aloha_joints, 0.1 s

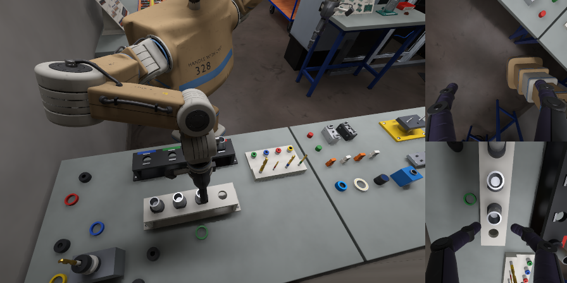R joints 134 53 -134 110 -75 21 2, 353 -399 184, -1 1 -100, -74 67 1, 50, tips 0 -34 146, 0 33 146. L joints 137 -10 107 90 84 46 -75, 368 419 334, 0 0 -100, 0 -100 0, 126, tips 0 75 146, 0 -74 147. Torso joints 546. Base. Camera 511 -571 738, -34 48 -81, 80 60 2
[2.396, -0.182, 1.872, 1.569, 1.462, 0.794, -1.305, 1.00, 0.000, 0.075, 0.146, 0.000, -0.074, 0.147, 2.340, 0.926, -2.339, 1.917, -1.306, 0.370, 0.030, 0.39, 0.000, -0.034, 0.146, 0.000, 0.033, 0.146, 0.546, 0.000, 0.000, 0.000]

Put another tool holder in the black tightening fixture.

[2.396, -0.183, 1.871, 1.571, 1.462, 0.794, -1.307, 1.00, 0.000, 0.075, 0.146, 0.000, -0.074, 0.147, 2.306, 0.936, -2.348, 1.918, -1.285, 0.326, 0.027, 0.39, 0.000, -0.034, 0.146, 0.000, 0.033, 0.146, 0.546, 0.000, 0.000, 0.000]
